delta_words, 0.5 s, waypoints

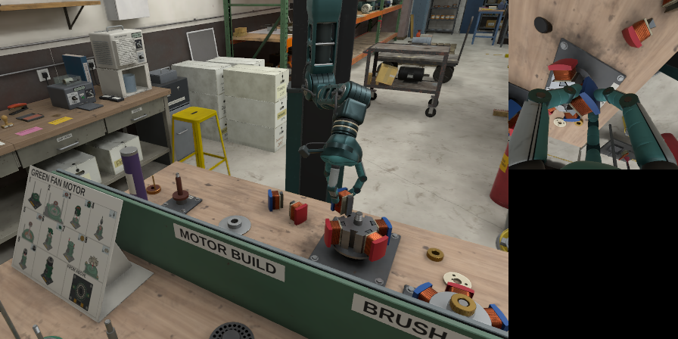R 205 472 739, 3 100 -6, 52 4 85, 25, tips 0 -28 151, 8 5 151, -22 13 151. Base. Camera 1383, -1 47 88, 100 3 0

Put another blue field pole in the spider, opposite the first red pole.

R down 19 away 1 tipaway 0 close 15t500530484i468481470m535481474 B500500500
